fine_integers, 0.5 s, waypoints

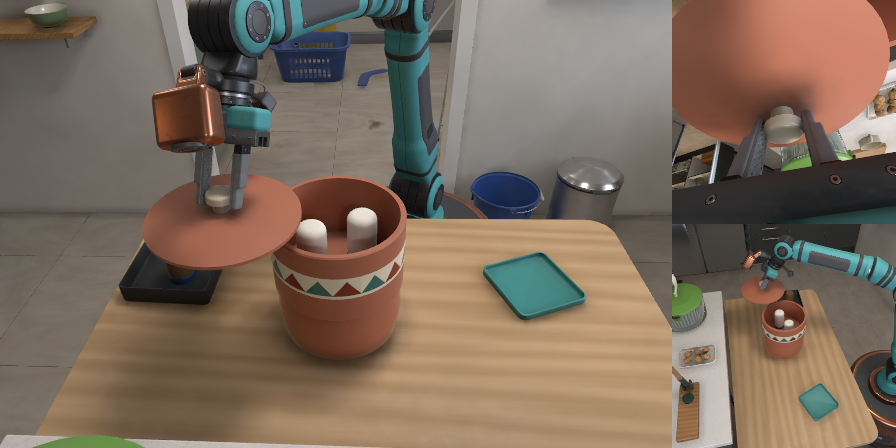R 725 -452 319, 44 -18 -88, 38 93 -1, 37. Camera 1308 -346 705, -79 7 -61, 11 99 -3
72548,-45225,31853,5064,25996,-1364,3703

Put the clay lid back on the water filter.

68650,-32812,30629,5200,25982,-1300,2723
